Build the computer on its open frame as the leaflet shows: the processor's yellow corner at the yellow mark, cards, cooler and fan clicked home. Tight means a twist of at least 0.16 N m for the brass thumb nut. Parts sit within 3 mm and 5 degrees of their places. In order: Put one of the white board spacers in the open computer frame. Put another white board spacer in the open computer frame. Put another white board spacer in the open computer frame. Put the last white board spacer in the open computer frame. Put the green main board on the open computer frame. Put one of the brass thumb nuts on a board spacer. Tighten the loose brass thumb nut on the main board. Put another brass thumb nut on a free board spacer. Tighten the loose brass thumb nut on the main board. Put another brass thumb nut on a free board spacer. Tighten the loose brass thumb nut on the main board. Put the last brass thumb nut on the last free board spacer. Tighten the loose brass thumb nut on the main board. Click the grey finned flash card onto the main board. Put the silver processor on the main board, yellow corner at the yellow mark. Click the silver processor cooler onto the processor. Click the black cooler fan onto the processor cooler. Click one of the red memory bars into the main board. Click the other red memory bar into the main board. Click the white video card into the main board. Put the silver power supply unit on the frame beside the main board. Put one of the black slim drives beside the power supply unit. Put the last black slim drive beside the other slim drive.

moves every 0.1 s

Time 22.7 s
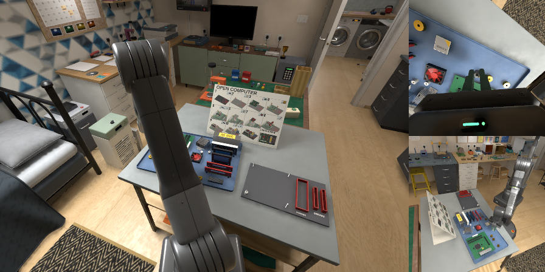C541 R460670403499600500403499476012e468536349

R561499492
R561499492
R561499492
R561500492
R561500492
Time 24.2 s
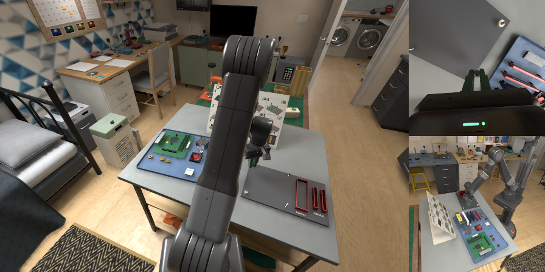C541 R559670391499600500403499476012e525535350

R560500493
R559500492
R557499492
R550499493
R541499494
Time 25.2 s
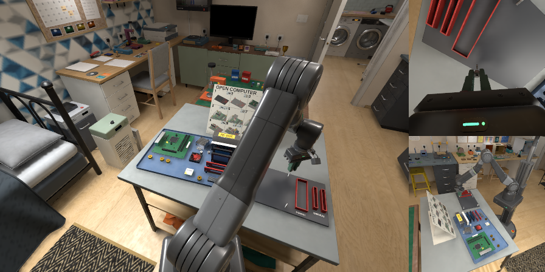C541 R601670386500600500403500476012e548545348

hold
hold
hold
R498499499
hold
R498499499
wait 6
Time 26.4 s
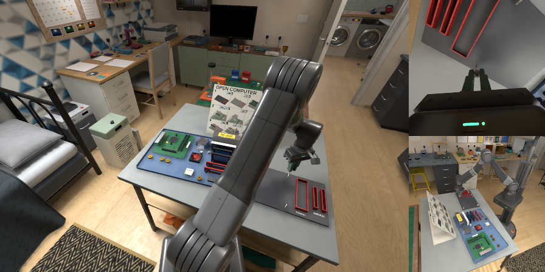C541 R600670386500600500403500476012e548545348

R500507499
R500514499
R500513499
R500508499
R499510499
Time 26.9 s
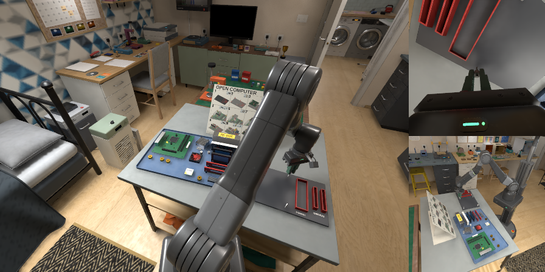C541 R601675386500600500403500476012e550548349

R499513499
R499513499
R499511499
R499506499
hold
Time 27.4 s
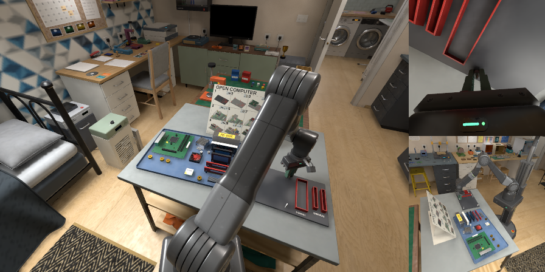C541 R601682386500600500403500476012e552552352

R500499499
hold
hold
hold
R499499499500500499514
hold
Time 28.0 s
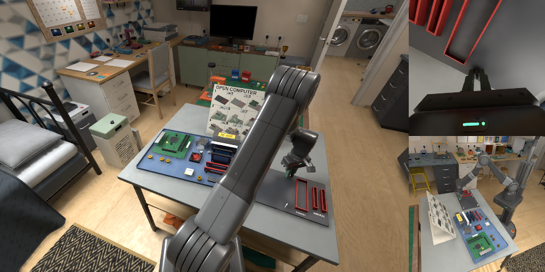C541 R601682386500600500403500476012e552552352

hold
hold
hold
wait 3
R499489500
R498477500
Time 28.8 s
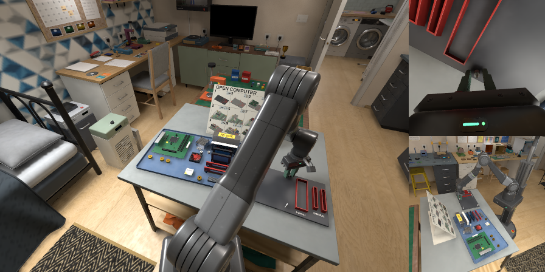C541 R601680386500600500403500476026e551551351

R493466501500501500500
R484463505500502500500
R467471512500505500500
R450482518500507500500
R442490521500508500500
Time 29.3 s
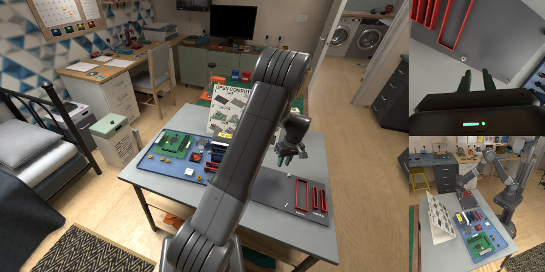C541 R587665391501600500401501483026e539540348

R441493521500508501500
R441495521500508501500
R441495521500508500500
R441494522501508500500
R441494521501508501500
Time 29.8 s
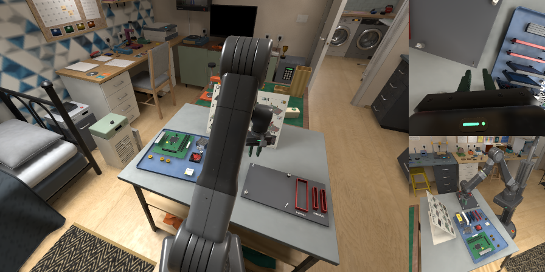C541 R555662403501600500400501498026e520535351

R442494521500509501500
R441494522500509500500
R441494522501508500500
R441494521501508501500
R442495521500508501500
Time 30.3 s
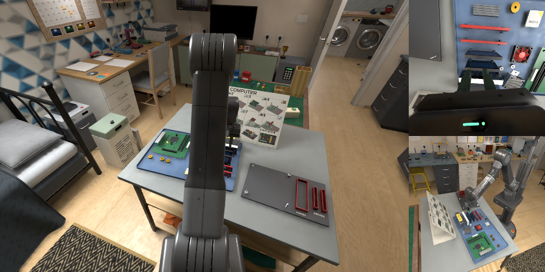C541 R524659415501600500401501515026e503534354

R443498521500508501500
R445508521500508501500
R451520518500507500500
R467532512500504500500
R483537505501502501500
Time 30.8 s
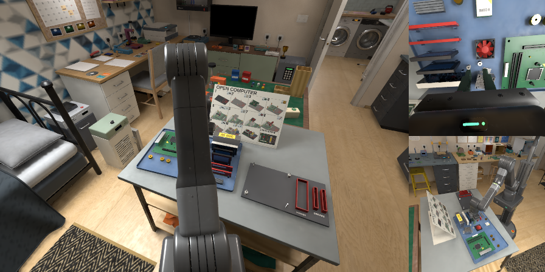C541 R497667425501600499404501527026e489542362

R494532501
R499523500
R501512499
R501504499
R501500499500500500500
